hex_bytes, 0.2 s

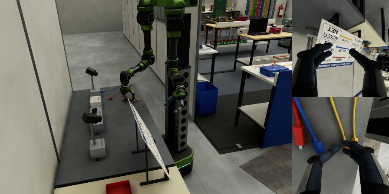R -161 874 1829, 43 89 14, 85 -45 29, 7, tips 0 -11 144, 12 14 147, -12 13 147. L 135 669 1231, -53 57 -63, 76 0 -64, 44, tips 0 31 145, 12 -30 146, -12 -30 147. Base. Camera 899, -1 42 91, 100 3 0

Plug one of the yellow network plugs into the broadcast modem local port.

7F983482886D7F37FBE328007F2801800800800800800800800800800800800800A6A800800800800800800800800800800800800
